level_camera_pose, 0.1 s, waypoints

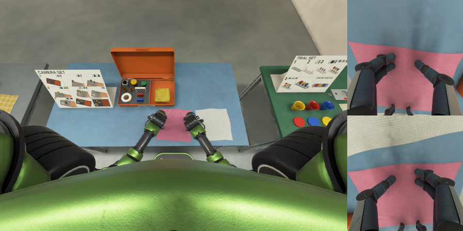R 110 932 288, 0 100 -3, -7 -3 -100, 39, tips 0 -29 146, 12 27 147, -12 28 147. L -87 931 301, 0 100 -4, 7 4 100, 40, tips 0 29 146, 12 -28 147, -12 -28 147. Base. Head 0 69. Camera 953, 0 93 36, 100 0 0
R528733322500600497493497400039t500500500i500500500m500500500 L478733325500600496507504600040t500500500i500500500m500500500 B500500500 E500500

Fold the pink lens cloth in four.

R528735322499600497493497400038t500501500i500499500m500499500 L478734325500600497507503600039t500499500 B500499500 E500499
